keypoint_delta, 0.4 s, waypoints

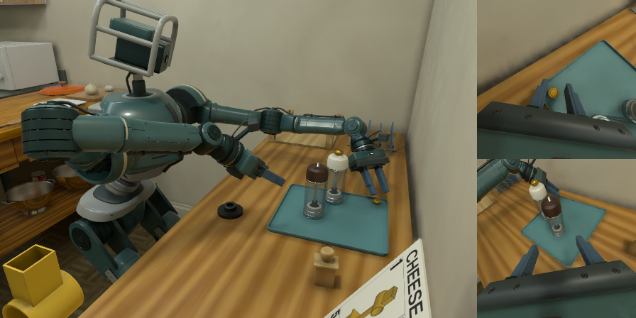R 82 369 778, 75 58 33, 41 0 -91, 73. L 414 475 893, 21 70 -68, -95 0 -30, 33. Base. Camera 528, 0 39 92, 100 0 0

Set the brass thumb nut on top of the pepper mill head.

R500500500 L499526501501502502500502503 B500500500
